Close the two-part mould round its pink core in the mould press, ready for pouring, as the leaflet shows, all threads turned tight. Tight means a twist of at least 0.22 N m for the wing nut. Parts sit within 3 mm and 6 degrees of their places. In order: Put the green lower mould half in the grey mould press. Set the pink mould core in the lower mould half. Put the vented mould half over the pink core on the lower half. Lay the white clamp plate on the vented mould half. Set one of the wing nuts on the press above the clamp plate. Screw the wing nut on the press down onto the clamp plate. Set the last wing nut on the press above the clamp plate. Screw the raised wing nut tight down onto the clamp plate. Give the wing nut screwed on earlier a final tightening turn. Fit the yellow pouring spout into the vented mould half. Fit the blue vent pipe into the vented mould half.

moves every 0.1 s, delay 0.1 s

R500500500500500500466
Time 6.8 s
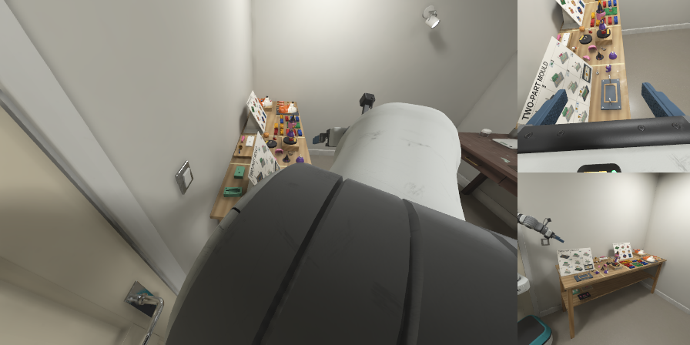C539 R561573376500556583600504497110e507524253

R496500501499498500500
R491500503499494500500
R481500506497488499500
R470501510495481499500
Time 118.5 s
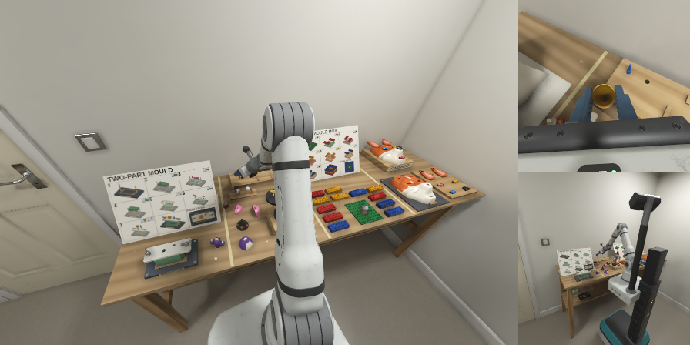C539 R471646424440566546560499580031e514542334

R477477438500479500500
R473481438500476500500
R468486439499475500500
R464491440499475500500
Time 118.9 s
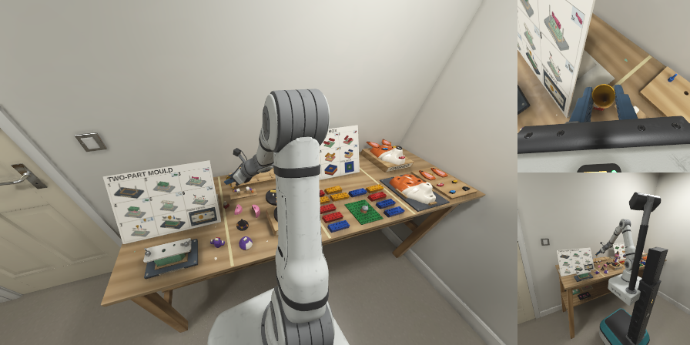C539 R462637399430566527534498594031e514533320

R461498442499477500500
R458504444499479500500
R456508447499481501500
R456512449499482501500
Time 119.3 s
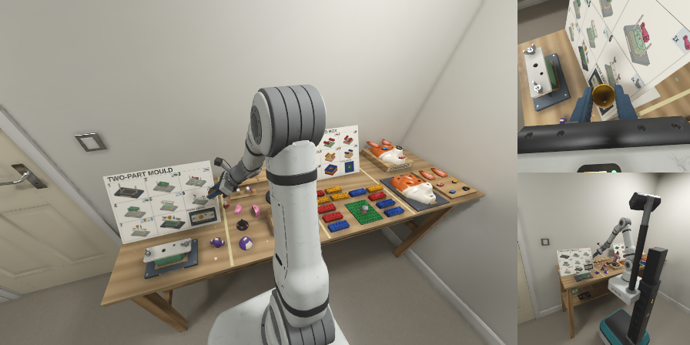C539 R445637375425567503503499600031e509530313

R457515450499484500500
R457517451500485500500
R457519451500486500500
R458520452499487500500
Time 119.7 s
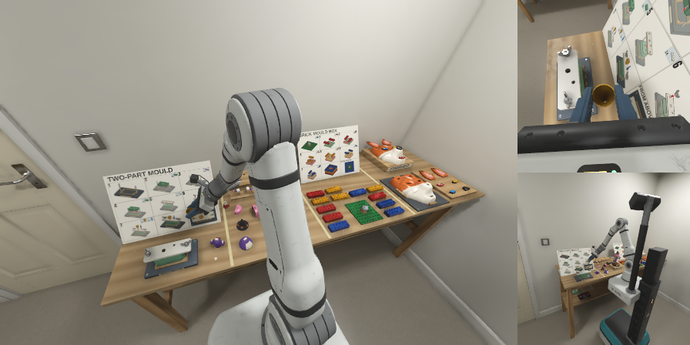C539 R427643355426566486481499598031e501531312

R460520453499488500500
R464519456500489500500
R472515464500492500500
R480511473500494501500
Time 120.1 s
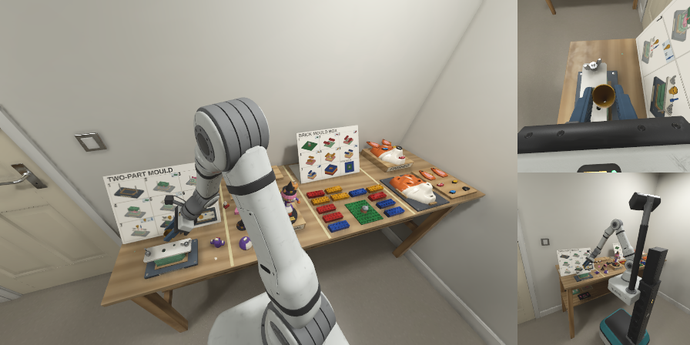C539 R411651336430567474465500594031e488535312

R488506484
R494503491
R498501497
hold
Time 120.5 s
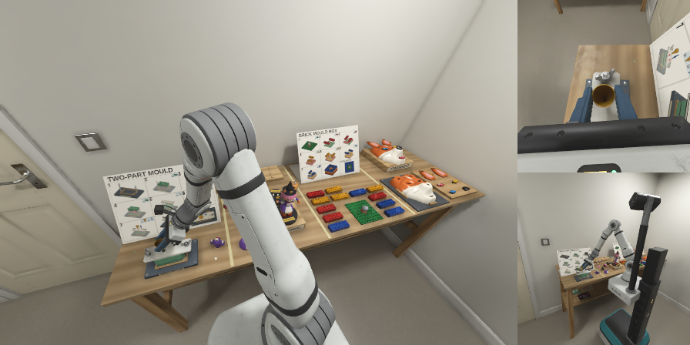C539 R406654330430566471462500592031e483536311

hold
hold
R500501500500500499500
R500503500
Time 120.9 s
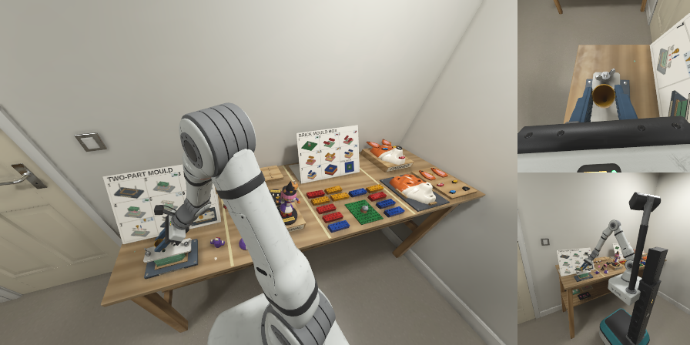C539 R406654330431566472462500592031e483536311

R500507500
R500510500
R500511500
R500510500
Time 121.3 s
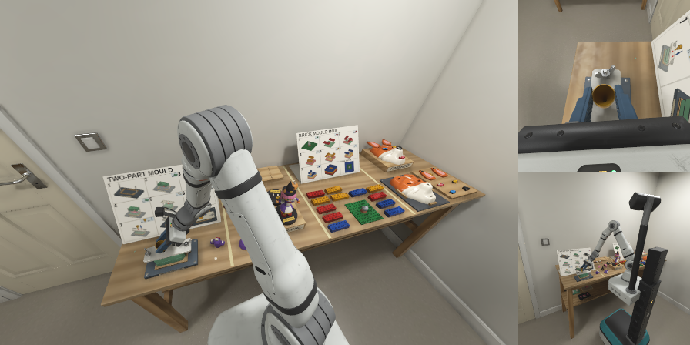C539 R406657330431567471462500592031e482538312

R501508500500500499500
R501506500
hold
R499502500500500500500
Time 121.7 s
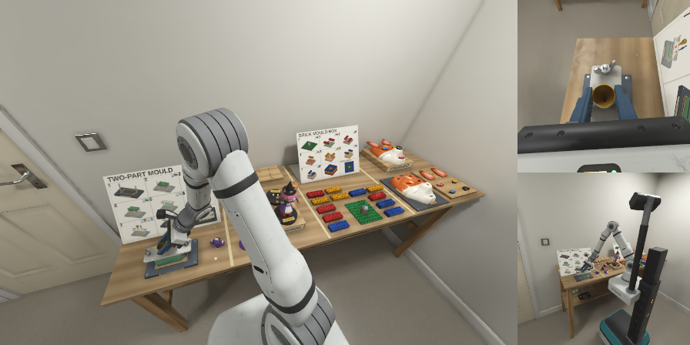C539 R407660330432567471462501592031e480539314

hold
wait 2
R500499500500500500510
R500500500500500500508
hold
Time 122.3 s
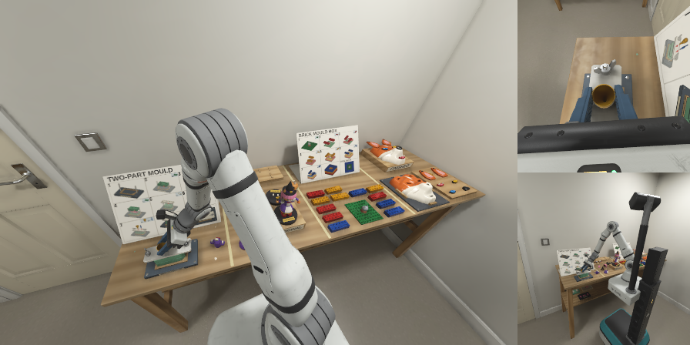C539 R406660330432567471462501592031e480540314

R500500500
R500499500
R501497500
R502493501
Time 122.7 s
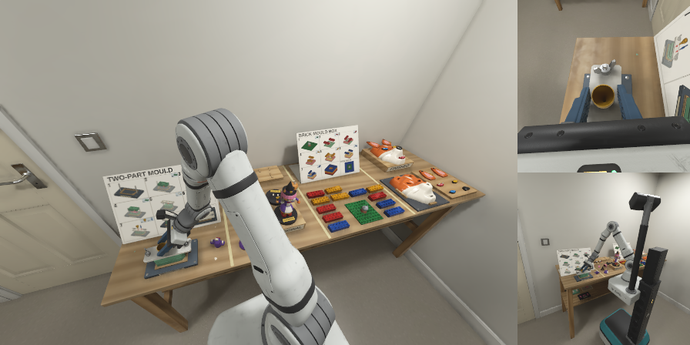C539 R406660330432567471462501592039e480540314

R506487503
R512482508500501500500
R524483522500505500500
R535486536500509500500
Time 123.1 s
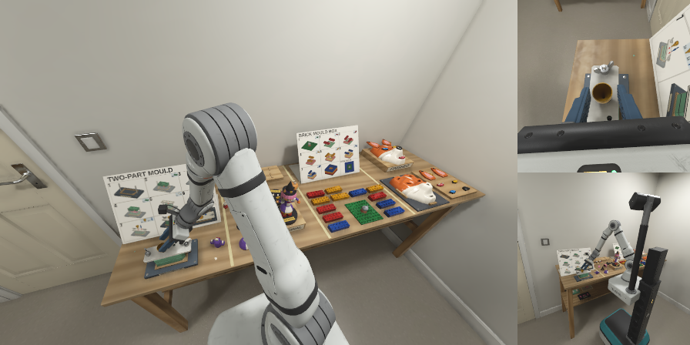C539 R410654332431567472463501593039e484537312

R541488545500513500500
R543489546500516500500
R543489546500519500500
R543488548500520500500
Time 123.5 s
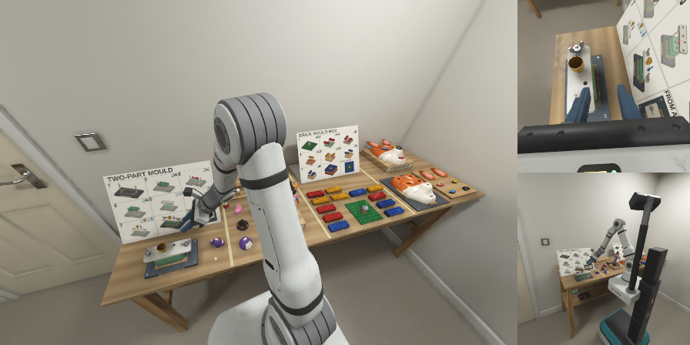C539 R427650350427567486482501598039e495533314

R542489550500521500500
R541490551500521500500
R539491553500521500500
R537492555500520500500
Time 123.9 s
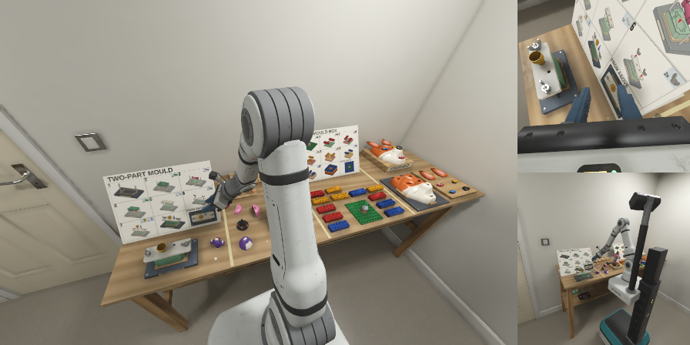C539 R445645371426566508511501599039e506531314

R532495558500519500500
R528499560500517500500
R520505563501516499500
R514511564501515499500
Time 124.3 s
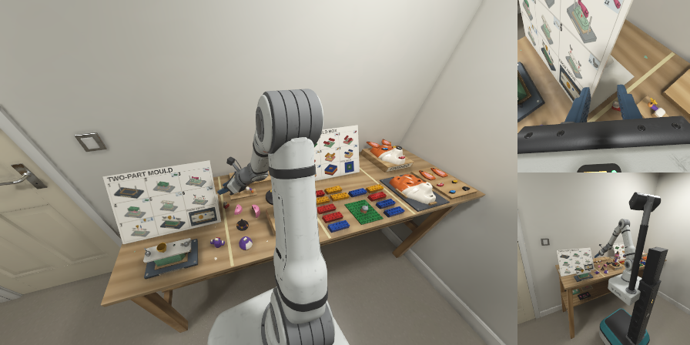C539 R458643395430566526536501593039e511533319

R507516563501513500500
R503519563500511500500
R501522562501510500500
R501524561501509500500
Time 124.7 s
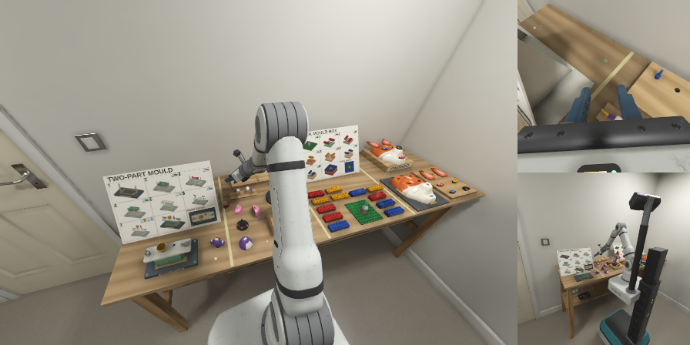C539 R461650421436567538552501586039e510542333

R503524560501509500500
R504523558501509500500
R505519549501507500500
R505515538500505500500
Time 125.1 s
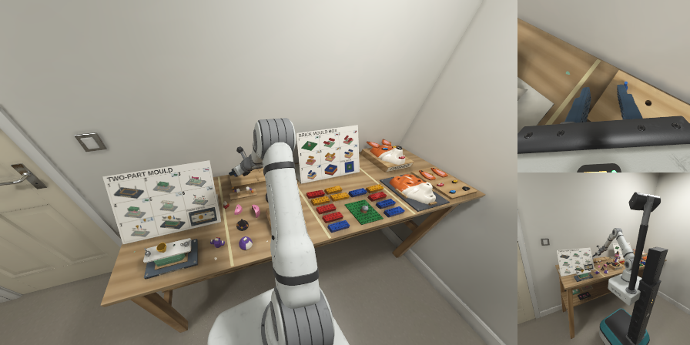C539 R463660445441566546562501579039e509556348

R503509524500503500500
R501505512
R500502504
hold
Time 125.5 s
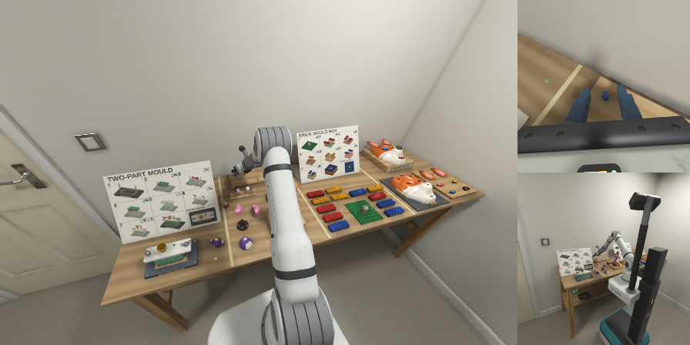C539 R465663454443566548565501576039e509564354

hold
hold
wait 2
R498503501501500500483
R497508502
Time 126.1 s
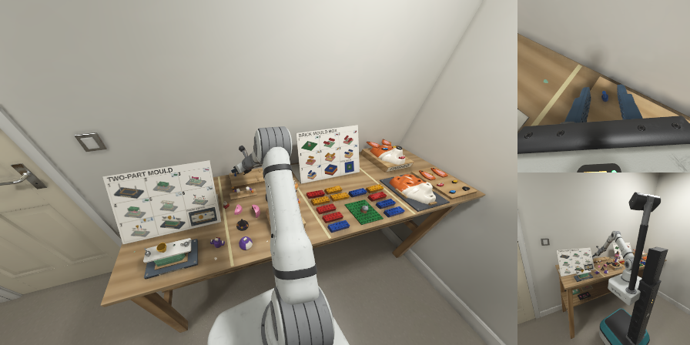C539 R465664454443566548565500576039e509564355

R496514503
R495517504
R496514503
R497509502
